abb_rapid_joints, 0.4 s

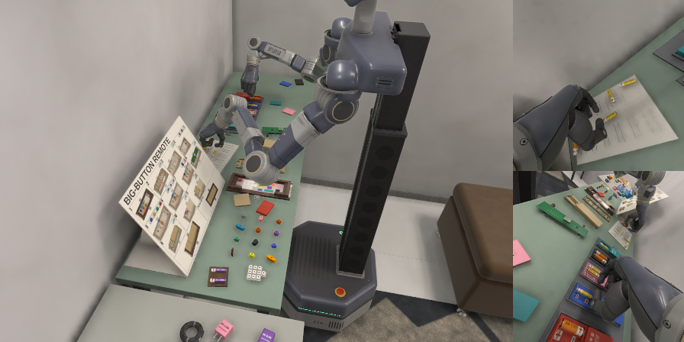R joints 63 56 -53 64 79 -108 -97, 462 -405 70, 0 0 -100, 0 100 0, 4, tips 18 33 107, 18 61 108, 6 44 74, -10 40 66, -21 39 60. L joints 22 49 -74 90 20 -82 56, 537 23 46, -8 1 -100, -100 2 8, 4, tips 17 -33 106, 18 -61 108, 6 -43 74, -9 -40 66, -21 -39 60. Torso joints 576. Base. Camera 164 1177 915, 13 -76 -63, -98 -19 3
T_ROB_R: MoveAbsJ [63.3,55.9,-53.2,63.9,79.3,-107.7,-96.8], vmax, fine, tool0;
T_ROB_R: g_MoveTo 4.2;
T_ROB_R: Set_thumb [17.6,33.0,106.6];
T_ROB_R: Set_index [18.1,60.7,108.0];
T_ROB_R: Set_middle [6.2,43.8,74.0];
T_ROB_R: Set_ring [-9.9,40.3,66.1];
T_ROB_R: Set_little [-21.0,38.8,59.6];
T_ROB_L: MoveAbsJ [21.6,48.8,-74.5,89.6,20.5,-81.9,55.7], vmax, fine, tool0;
T_ROB_L: g_MoveTo 4.4;
T_ROB_L: Set_thumb [17.3,-32.7,106.5];
T_ROB_L: Set_index [18.0,-60.7,107.7];
T_ROB_L: Set_middle [6.1,-43.4,74.0];
T_ROB_L: Set_ring [-9.5,-40.1,66.2];
T_ROB_L: Set_little [-21.4,-39.2,59.5];
Set_torso [575.8];
Set_base [0.0,0.0,0.0];

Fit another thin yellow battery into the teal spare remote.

T_ROB_R: MoveAbsJ [63.3,55.9,-53.2,63.8,79.3,-107.7,-96.9], vmax, fine, tool0;
T_ROB_R: g_MoveTo 3.9;
T_ROB_R: Set_thumb [17.6,33.1,106.6];
T_ROB_R: Set_index [18.6,60.8,107.7];
T_ROB_R: Set_middle [6.1,44.1,73.4];
T_ROB_R: Set_ring [-10.0,40.5,65.6];
T_ROB_R: Set_little [-21.1,39.2,59.2];
T_ROB_L: MoveAbsJ [21.8,47.0,-75.4,87.9,18.6,-79.2,56.0], vmax, fine, tool0;
T_ROB_L: g_MoveTo 4.3;
T_ROB_L: Set_thumb [17.4,-32.6,106.5];
T_ROB_L: Set_index [17.8,-60.9,107.8];
T_ROB_L: Set_middle [6.0,-42.7,74.0];
T_ROB_L: Set_ring [-9.3,-39.9,65.7];
T_ROB_L: Set_little [-20.7,-38.6,59.5];
Set_base [-0.1,0.0,0.0];
